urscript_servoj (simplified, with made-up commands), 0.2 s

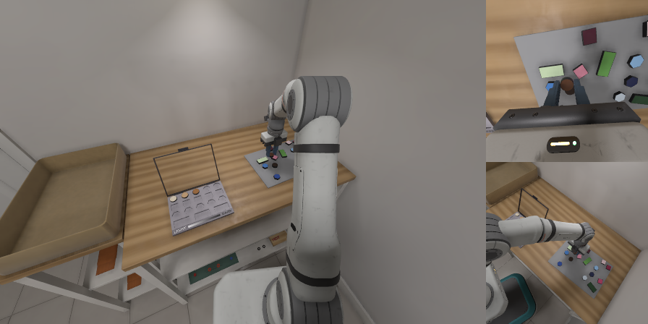R joints 6 32 92 1 55 -24, 630 -55 862, 1 1 -100, 31 -95 0, 27. Torso joints 372. Base. Camera 6 142 1408, 72 -7 -69, -9 -100 0
servoj([0.0996, 0.5546, 1.6135, 0.0088, 0.9622, -0.4173])
rq_move(193)
set_torso([0.372])
set_base([0.000, 0.000, 0.0000])

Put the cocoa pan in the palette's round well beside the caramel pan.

servoj([0.0146, 0.4889, 1.7210, 0.0129, 0.9238, -0.3353])
rq_move(202)
set_base([0.000, 0.000, 0.0004])
